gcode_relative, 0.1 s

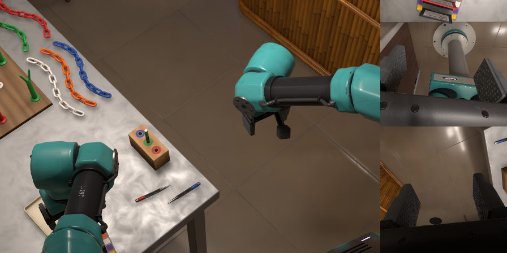R 539 -235 250, 0 0 -100, 6 100 0, 74. L 529 234 293, 0 0 -100, 0 -100 0, 94. Camera -98 264 1460, 49 -24 -84, -50 -87 -4

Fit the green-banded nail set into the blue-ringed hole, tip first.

T1 G91 G1 X18.0 Y19.4 Z-8.8 A0.0 B0.1 C-5.7 S33.5
T2 G91 G1 X-6.9 Y22.1 Z-0.1
